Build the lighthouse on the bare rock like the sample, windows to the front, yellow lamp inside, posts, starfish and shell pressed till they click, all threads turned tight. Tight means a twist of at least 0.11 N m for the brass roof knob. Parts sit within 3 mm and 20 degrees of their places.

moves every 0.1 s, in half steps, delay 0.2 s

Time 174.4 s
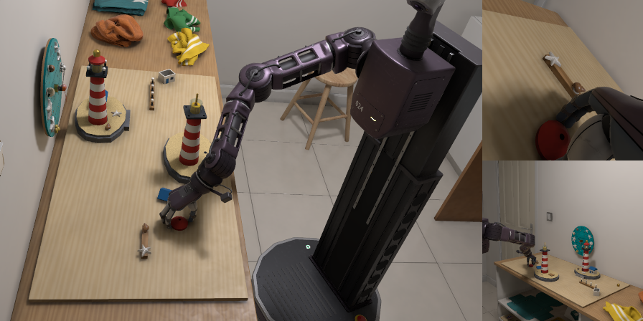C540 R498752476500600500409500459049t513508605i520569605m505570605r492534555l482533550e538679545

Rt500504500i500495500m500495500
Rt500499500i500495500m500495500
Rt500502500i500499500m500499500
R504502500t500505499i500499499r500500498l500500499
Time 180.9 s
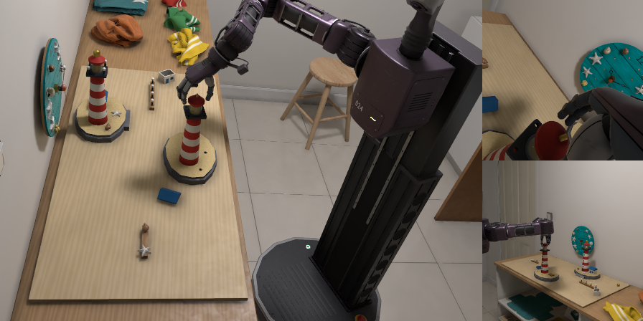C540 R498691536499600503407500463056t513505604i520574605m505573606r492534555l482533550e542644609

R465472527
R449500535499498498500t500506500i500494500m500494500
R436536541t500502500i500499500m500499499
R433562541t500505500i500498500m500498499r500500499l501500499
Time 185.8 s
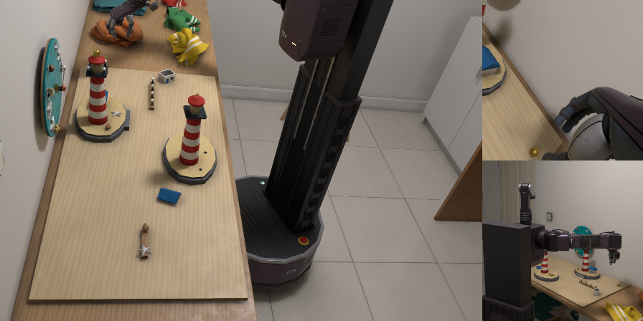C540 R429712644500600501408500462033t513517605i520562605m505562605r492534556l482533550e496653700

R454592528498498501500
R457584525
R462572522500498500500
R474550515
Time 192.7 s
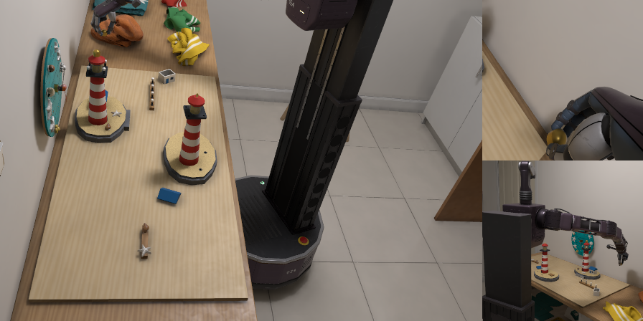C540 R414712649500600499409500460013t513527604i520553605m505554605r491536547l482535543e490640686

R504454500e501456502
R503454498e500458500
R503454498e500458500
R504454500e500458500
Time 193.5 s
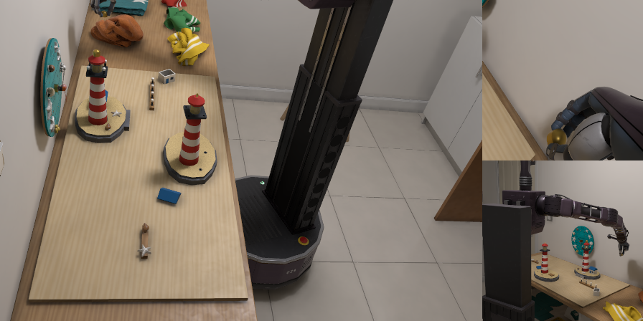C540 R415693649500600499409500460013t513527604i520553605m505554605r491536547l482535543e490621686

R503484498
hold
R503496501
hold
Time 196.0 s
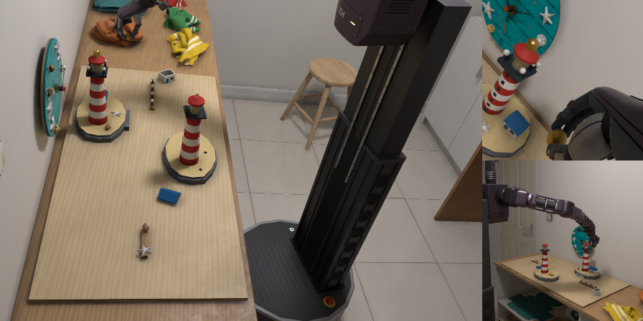C540 R444689600500600499404500474013t513527604i520553605m505554605r491536547l482535543e524616624

B506573480
B506571481
B506569482
B506566482
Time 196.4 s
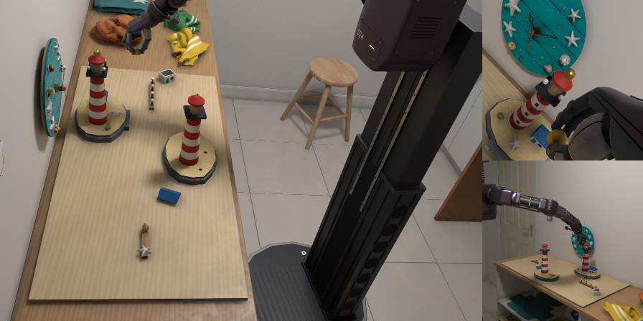C540 R453689581500600499402500479013t513527604i520553605m505554605r491536547l482535543e533616605

B506563483
B505559484
B505555485
B504551486
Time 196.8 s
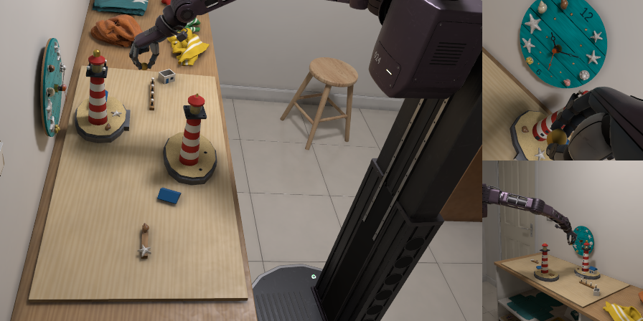C540 R460689562500600500401500484013t513527604i520553605m505554605r491536547l482535543e541616581

Rt502513496i498492498m500492497 B504545488
B503540489
B503534491
B502528493
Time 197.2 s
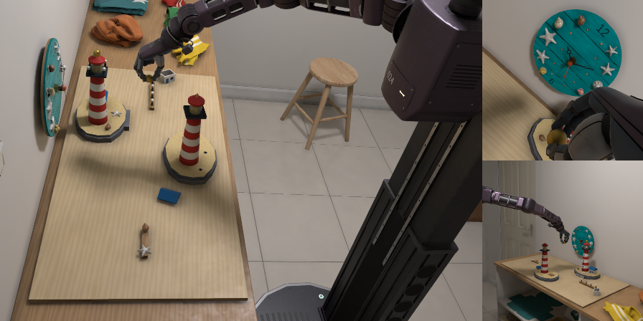C540 R466689547500600500401500488013t513527604i520553605m505553605r491536547l482535543e548616559

B501521495
B501515496
B501508497
hold
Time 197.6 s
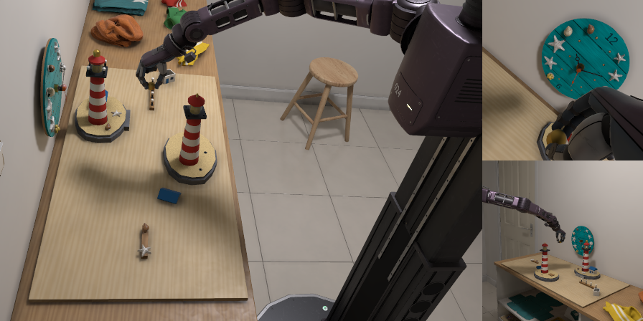C540 R468689540500600500401500490013t514527604i519552605m505553605r491536547l482535543e551616552

Rt500514495m500494497
hold
hold
hold
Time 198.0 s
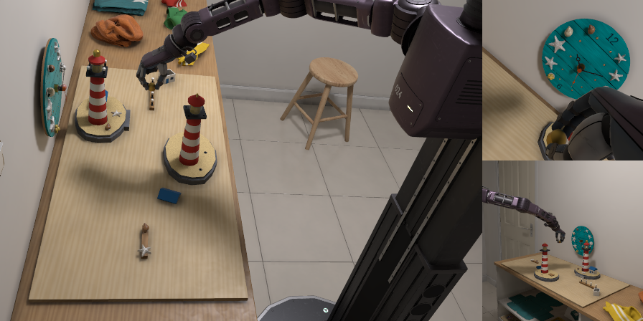C540 R468689540500600499400500490013t513527604i519552605m505553604r491536547l482535543e551616550

hold
hold
hold
R511496498500496500500
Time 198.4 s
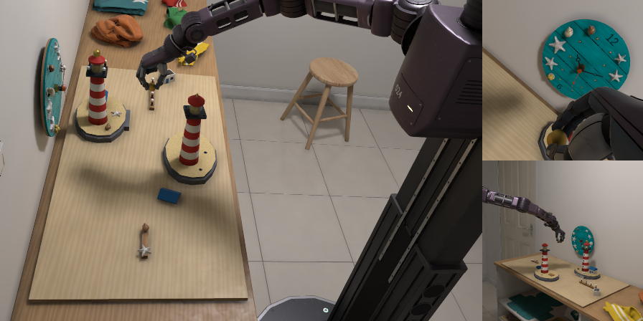C540 R468689540500600499400500490013t513527604i519552605m505553604r491536547l482535543e551616550

R521494496500490500500
R538488497500482500500
R554486499500474500500
R564484499500468500500
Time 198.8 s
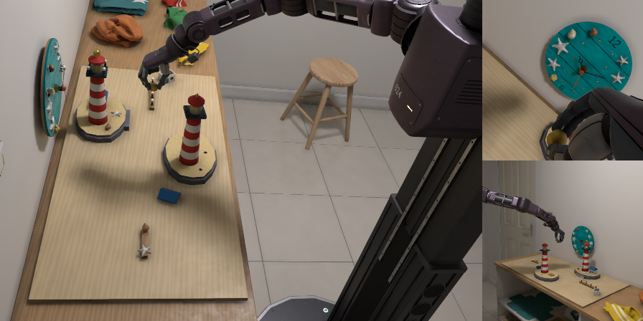C540 R471688539500600500401500484013t513527604i519552605m505553604r491536547l482535543e553615553

R570484498500464500500
R570484498500462500500
R569484496500464500500
R566484495500466500500
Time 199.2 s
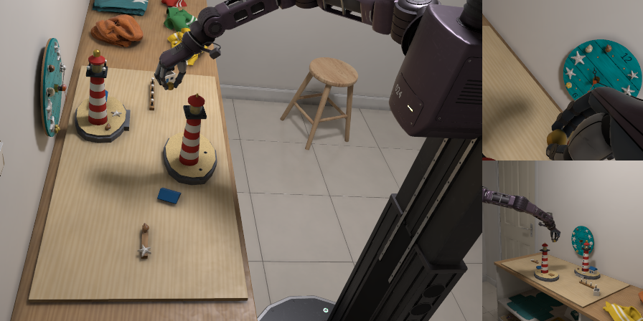C540 R484686540500600500408500462013t513527604i519552605m505553604r491536547l482535543e563613563

R562486496500468500500
R548490497500474500500
R531492497499484498500
R515496497499492498500
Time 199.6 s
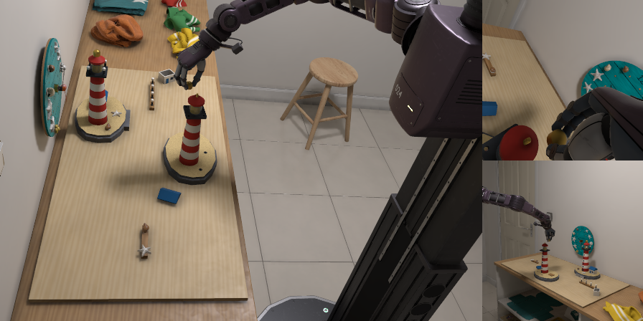C540 R494683539499600500417500445013t513527604i519552605m505553604r491536547l482535543e570612568

hold
hold
hold
R502498496
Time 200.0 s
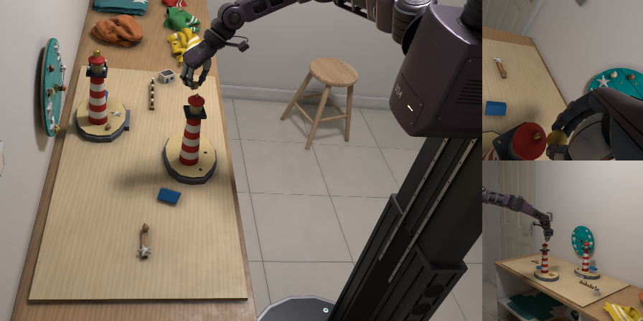C540 R497683539500600500420500440013t513527604i519552605m505553604r491536547l482535543e573611570

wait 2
R506500491
R510502486497500499500
R515508483496500500500
R517514482496500500500
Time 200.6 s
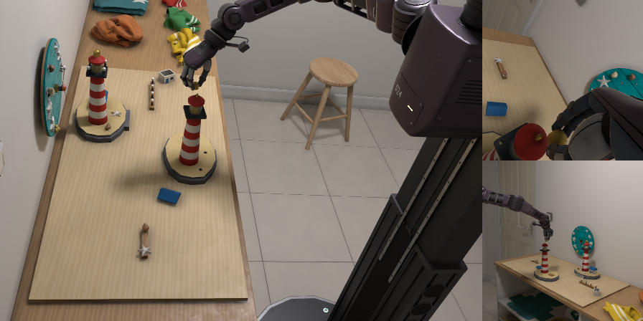C540 R498683538500600499420500440013t513527604i519552605m505553604r491536547l482535543e573611570

R513518487
R505514492
R501508497
hold
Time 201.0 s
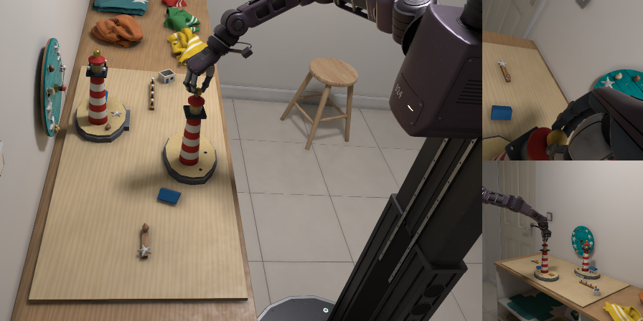C540 R500686536500600497420498440013t513527604i519552605m505553604r491536547l482535543e573612570

hold
hold
R501500497504512500500t501513496m500494498
R501500497506526498500e496482500
R501498497504532500500
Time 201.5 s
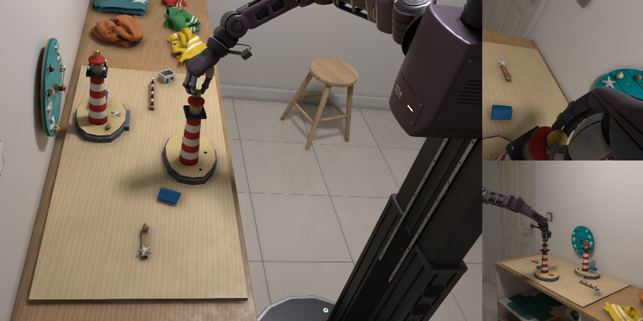C540 R499687536500600497419498441013t512527604i519552605m505553604r491536547l482535543e573612570

R501500497503534501500
R502500496502546499500
R502500496502560499500
R502500499500568500500
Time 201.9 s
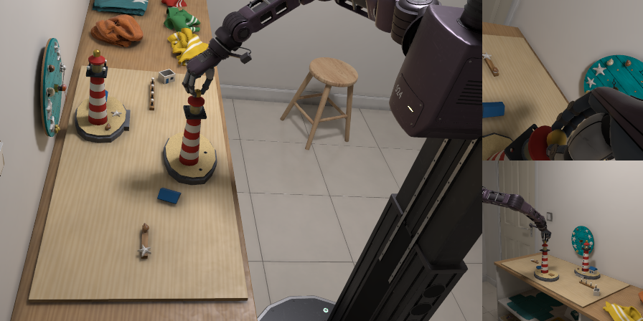C540 R499687536500600500410500456013t512527604i519552605m505553604r491536547l482535543e573610570

R502500499501582502500
R502500499501598502500
R500500500501610502500
R500500500500612500500
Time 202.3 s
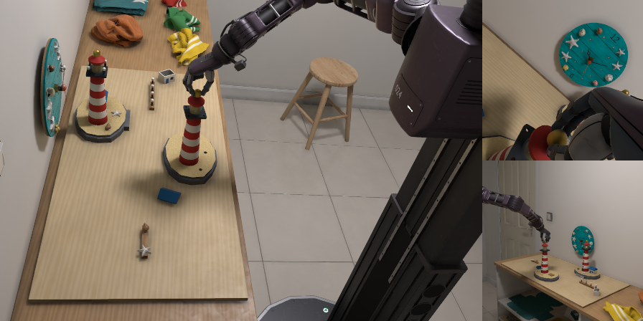C540 R499687536501600500400501499013t512527604i519552605m505554605r491536547l482535543e573612570

R502500499500600500500
R502500499500580500500e453508461
R503500498502564499500e442468459
R503500498502560499500t502512496e432440451
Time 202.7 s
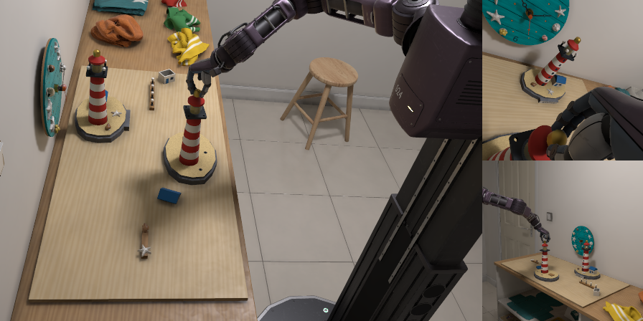C540 R499687536500600500424500565013t512527604i519552605m505553605r491536547l482535543e565618563

R503502498502578499500e422426431
R503500501502598499500e418432410
R503498501502610499500e427446402
R503498501502610499500e441470405
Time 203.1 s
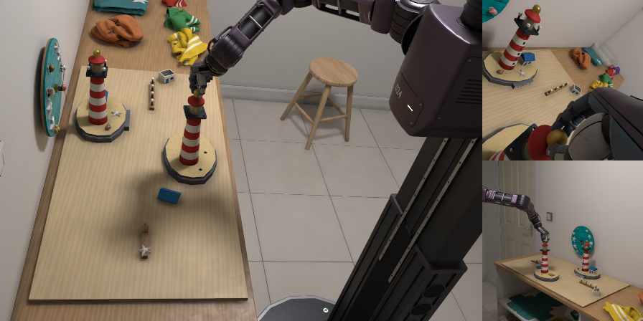C540 R499687536500600500462500592013t512527604i520552605m505553604r491536547l482535543e552609553

R504498500500598500500e458486420
R504498500500578500500t502511497i499495498m500496499e470496436
R504500500500546500500t501504499i500498499m500499499
R505500497500520500500t500499500i500501500m500501500
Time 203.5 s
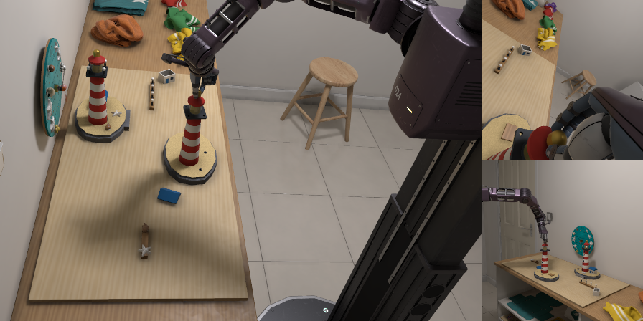C540 R499687536500600500538500592013t512526604i519551605m505553604r491536547l482535543e539602532

Rt500497500i500503500m500503500
Rt500497500i500504500m500504500
Rm500502500
hold
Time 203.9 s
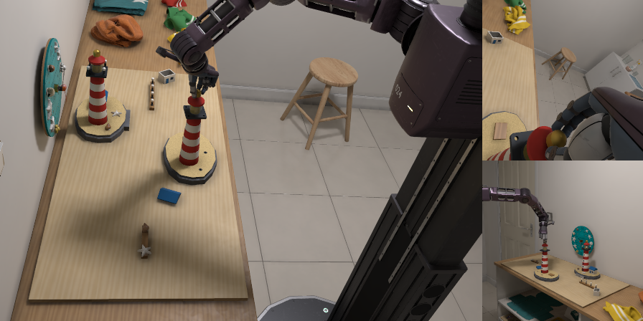C540 R499687536500600500551500586018t512523604i519553605m505555604r491536547l482535543e538602531

Rt501499500i500502500r500499502l500500501
R502498499m500501500r500498505l500498504
Rm500501501r500499504l500499503
Rr500498503l501498504
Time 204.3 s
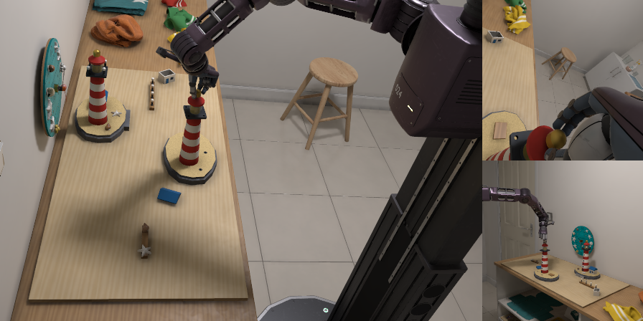C540 R499687536500600500551500586022t512522604i520556605m505556604r491535547l482535543e538602531

Rr500500504l500500502
hold
Rr500501503l500500501
R502498496500494500500
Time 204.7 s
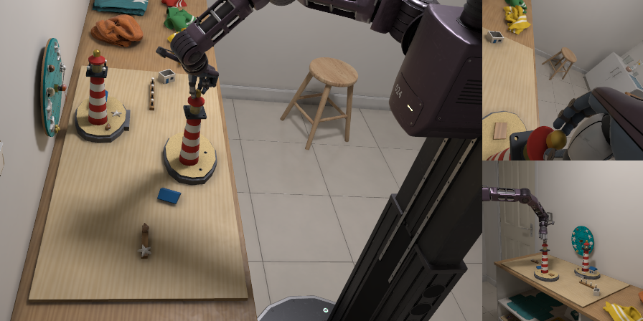C540 R499687536500600500551500586023t513521604i520557605m505557605r492533552l482533548e538602531

R502496496500484500500r500500501l501500501
R503496498500474500500
R504498500500468500500l500500501
R504498500500454500500e507476515
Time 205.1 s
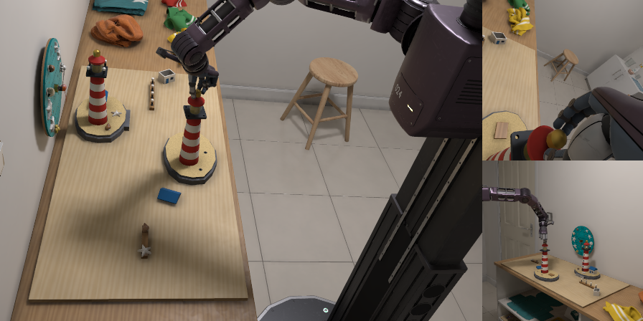C540 R499687536500600500547500588023t513521604i520557605m505557605r492534555l482533549e538602531

R503498501500428500500
R503498498500404500500e525474550
R505498497500392500500e545500585
R505500497498392501500e562524603
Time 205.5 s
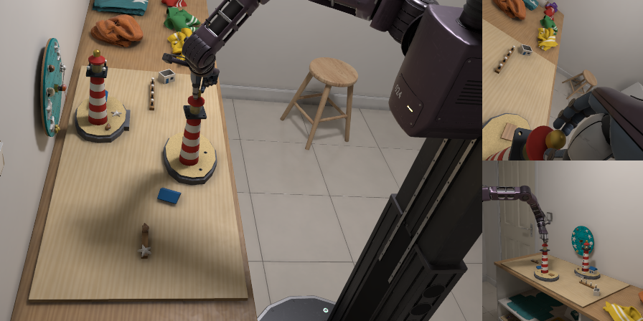C540 R499687536500600500508500600023t513521604i520557605m505557605r492534555l482533550e541596537

R502500499498392501500e573538605
R499498498498390501500
R499498498499390503500
R502496499499390503500
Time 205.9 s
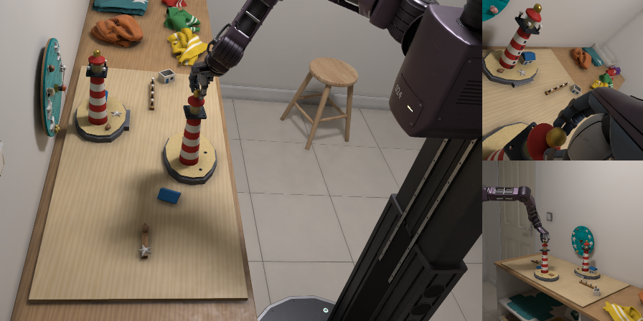C540 R499687536501600500438501579023t513521604i520557605m505557605r492534555l482533550e554601556

R503498501500392500500
R503498501500396500500
R501500502498408501500
R500500500498418501500e525508520
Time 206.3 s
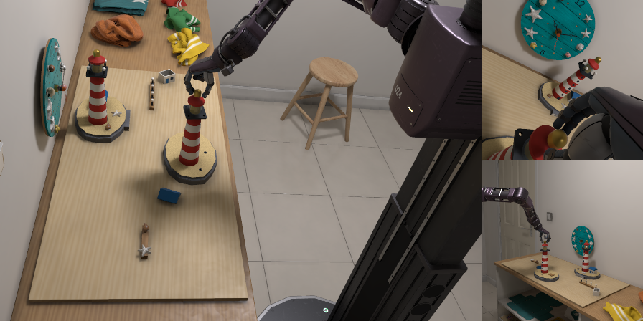C540 R499687536501600500401501516023t513521604i520557605m505557605r492534555l482533550e564600565

R500498500498432501500e520518513
R500498500499448503500
R498496501501458502500e494500499
R499498498503464501500
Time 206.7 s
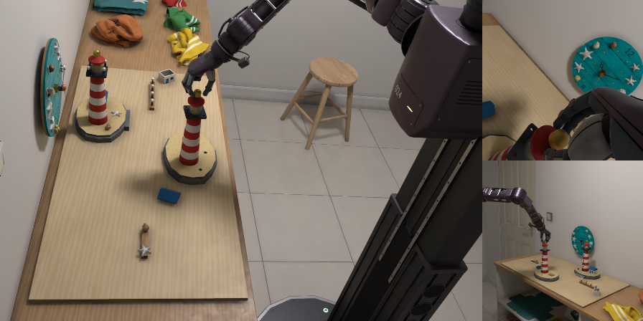C540 R500687536501600500405501469023t513521604i520557605m505557605r492534555l482533550e567601567

R502500496500464500500
R505500497500464500500
R505498497500456500500e512544504
R502498496500434500500
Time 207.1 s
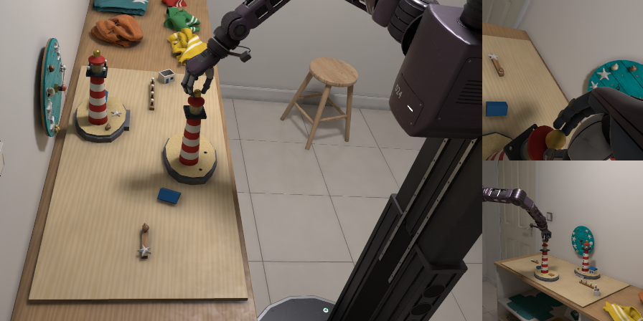C540 R499687536500600500416500445023t513521604i520557605m505557605r492534555l482533550e568603567

R503498498500414500500
R500498496498400501500
R498498494498396501500
R501498494498406501500
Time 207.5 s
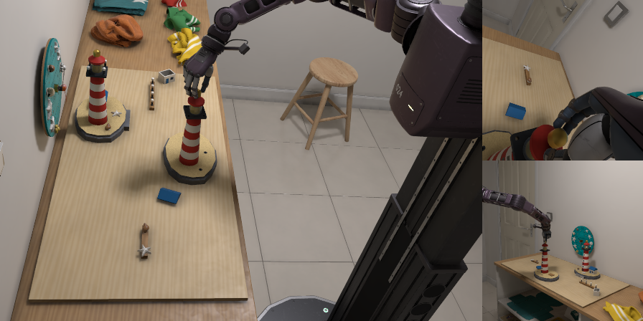C540 R500687536501600501452501412023t513521604i520557605m505557605r492534555l482533550e565613564

R502498496498426501500
R503498498500456500500
hold
hold
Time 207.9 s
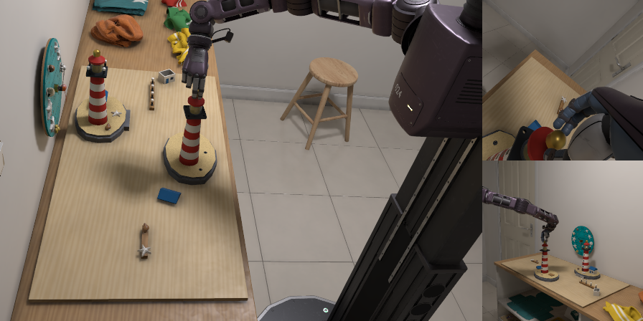C540 R499687536500600499503499400023t513521604i520557605m505557605r492534555l482533550e556618555

Rt500505500i500496500m500495500
hold
Ri500496500m500495500
Rt500499500i500496500m500499500
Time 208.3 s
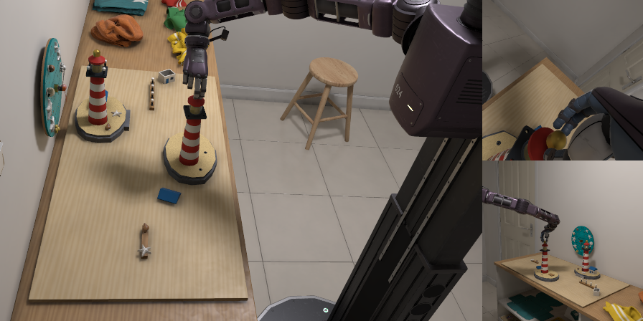C540 R499687536500600499511499401022t513522604i520556605m505556605r492534555l482533550e554618553

hold
Rt500502499i500501500m500498499
Rt500507498i500499499m500496498r500500499
Rt501511498i499496499m500494498r500500497l501500498
R503498498500504500500t500508498i499496499m500495498
R503498498501524502500t500508498
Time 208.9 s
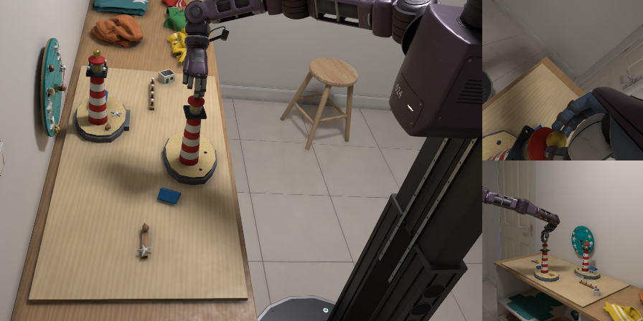C540 R499687536500600499511499401015t513525604i520553605m505553605r492534555l482533549e554618553

R503498498501548502500i500496499m500495498r500500498l500500498e535482544
R502498499500576500500r500500498
R502498499500596500500r500500498l500500498
R503498498500600500500t501510497m500494498r500500498l501501498
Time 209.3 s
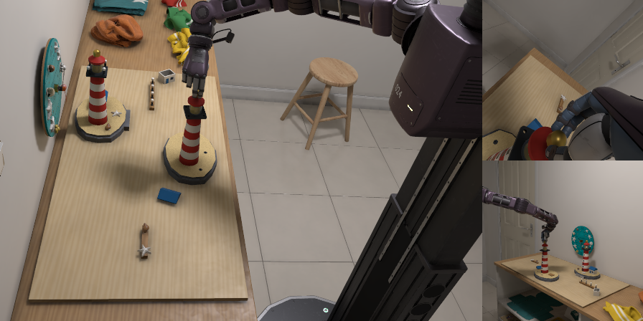C540 R499687536500600500482500402014t512525604i520552605m505552605r492534552l482534546e560616560

R503498498501594502500t502511497i499495498r500500498
R502498499500582500500t502512497i498494498m499493497r500500498l500501498e527460523
R502498499500564500500r500501498
R502498499500552500500
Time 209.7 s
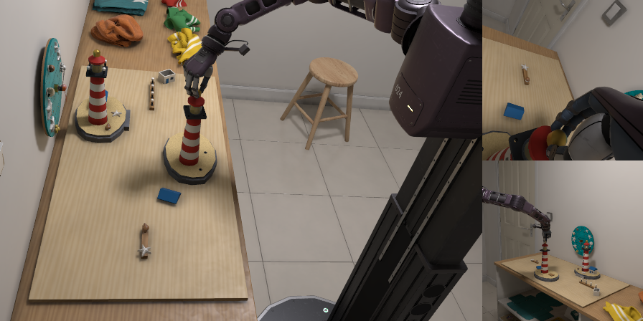C540 R499687536500600501427501431013t512526604i520552605m505552605r492534549l482535544e570609568

R503498498500546500500t501509497i499494498m500494498l500500499
R503498498498544501500t501507498i499495498m501495498r500501499e508494505
R504500495500552500500
R503500498500566500500t501509498e516536506
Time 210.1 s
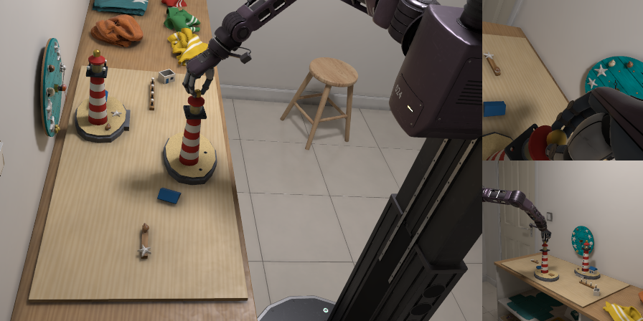C540 R499687536500600500411500455013t513526604i520552605m505552605r492535548l482535543e569605568

R502498499500576500500t502510497i499494498m500493497r499501499
R502498499501588502500t502512496m499492497
R502498499503600501500i499493498
R502498499501610502500
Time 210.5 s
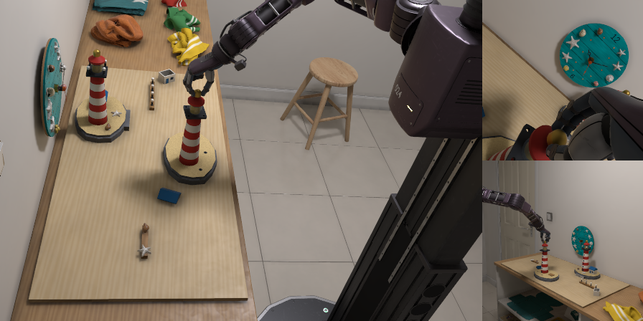C540 R499687536501600500400501505013t513527604i520552605m505553605r491536547l482535543e571610569

R502498499500612500500t501511497e446522457
R503500498500610500500e434508445
R502500496501606497500e422480434
R504500495501606497500e412448419
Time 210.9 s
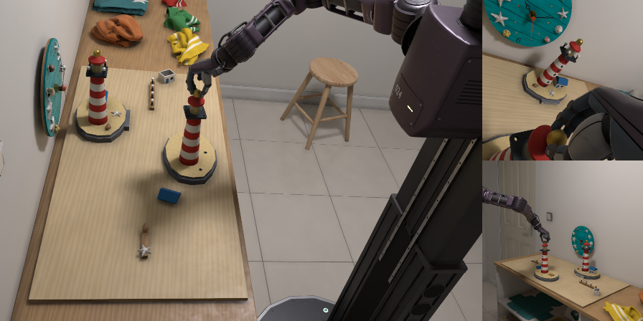C540 R499687536500600499424500565013t513526604i520552605m504552605r491536547l482535543e565614564

R503498498502608499500e413432406
R503498501504610500500e423448400
R503498501502610499500e437468403
R503498498500598500500e454486418
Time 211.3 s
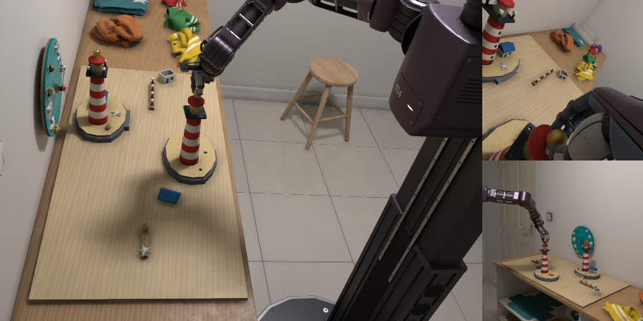C540 R499687536500600500495500600012t513527604i520552605m504551605r491536547l482535543e545604544

R503498498500580500500t500510497i499494498m500495498e469496434
R503498498500550500500t500505498i499497499m500498499
R503496498500522500500t500499500i500501500m500501500
Rt501498500i500503500m500502500
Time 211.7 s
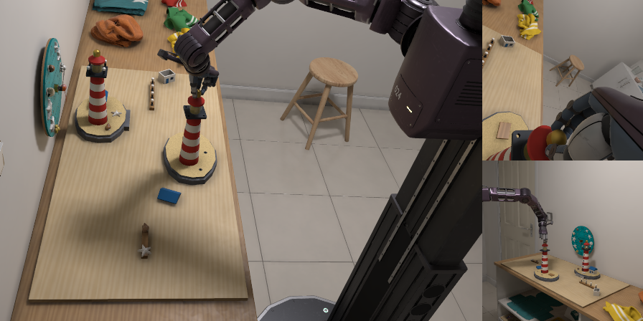C540 R499687536500600500546500589013t513526604i520552605m504551605r491536547l482535543e539602533

Rt501497500i500505500m500504500
R503498498500500500500
Rt500498500i500501500
Rm500502500r500499502l500500501
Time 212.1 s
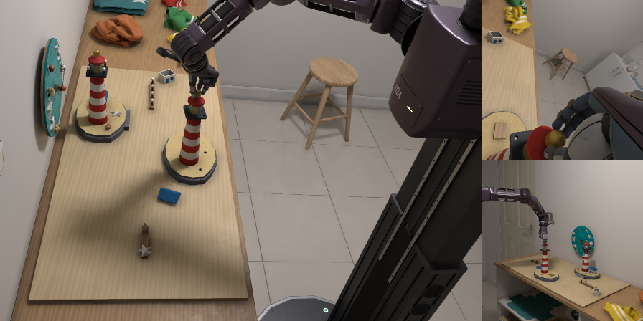C540 R499687536500600500551500586021t513522604i520557605m504556605r491536547l482535543e538602531

Ri500500501r500499503l500499503
Rm501501500r501497504l501498504
Rt499499500i500501500r500499505l501499504
hold
Rr500500502l500500502
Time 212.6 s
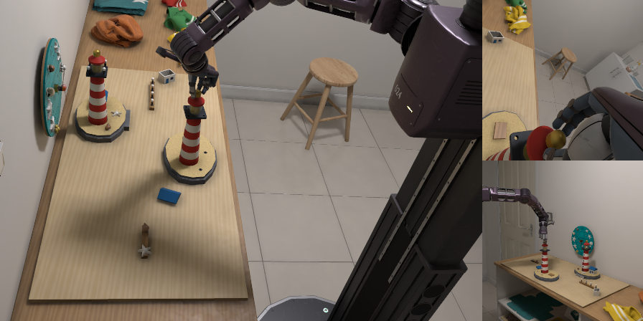C540 R499687536500600500551500586023t513521604i520557606m505557605r492534550l482533546e538602531

Rr500500502
Rl500500501
Rr500500502l500500501
R503500498
R504500500l501500501
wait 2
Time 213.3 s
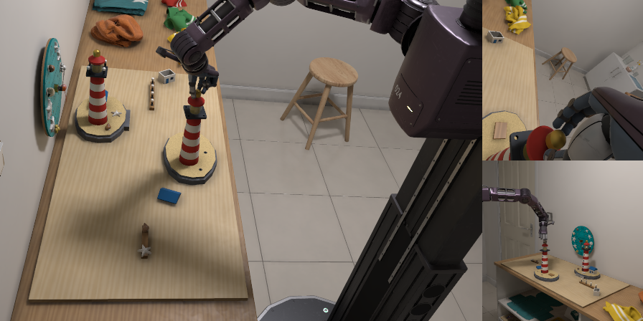C540 R499687536500600500551500586024t512521604i520557605m505557605r492534555l482533549e538602531

hold
R501498497500476500500e499486503
R501498497500450500500
R502498499500420500500
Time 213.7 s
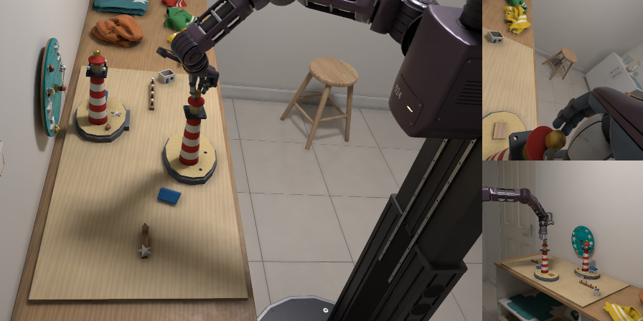C540 R499687536500600500547500588024t512521604i520557605m505557605r492534555l482533550e538602531

R504498500500402500500
R506498498500394500500e537488572
R505500497498392501500e556514597
R502500499498392501500e570536607
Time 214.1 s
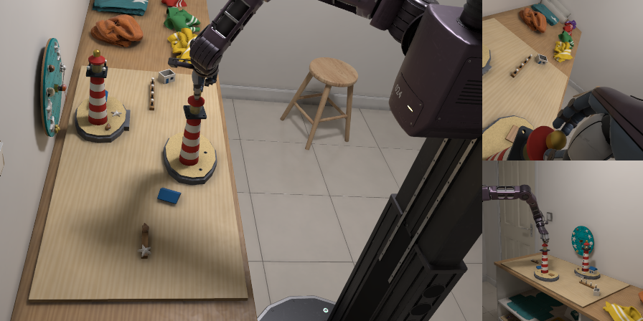C540 R499687536501600500487500599024t512521604i520557605m505557605r492534556l482533550e542596539

R502498499498392501500
R502496499499390503500
R501496497499390503500
R502498499501390502500
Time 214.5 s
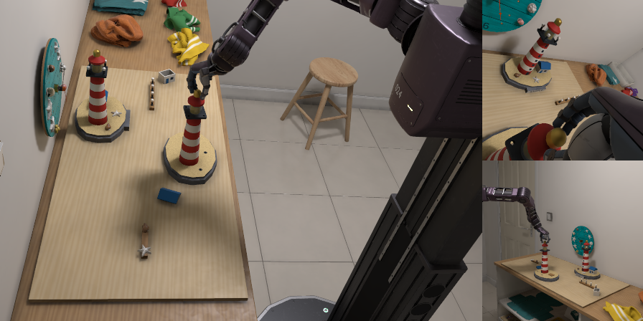C540 R499687536501600500424501564024t512521604i520557605m505557605r492534556l482533550e555600557

R501498502500392500500
R502500503500404500500
R501500502498416501500
R499500498497426499500e513500508
